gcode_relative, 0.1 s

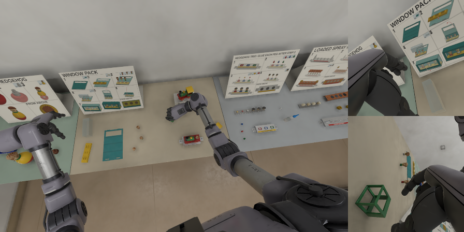R 534 -116 72, 57 42 -71, -48 87 13, 36, tips 15 11 125, 24 81 126, 5 43 74, -11 40 66, -27 38 59. L 593 425 250, 0 0 -100, -100 0 0, 96, tips 15 12 123, 26 -105 124, 5 -106 125, -16 -106 122, -40 -102 103. Base. Camera 212 -20 882, 34 -13 -93, -36 -93 0

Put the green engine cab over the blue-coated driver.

T1 G91 G1 X0.2 Y0.0 Z-0.3 A0.0 B0.0 C0.0 S36.5
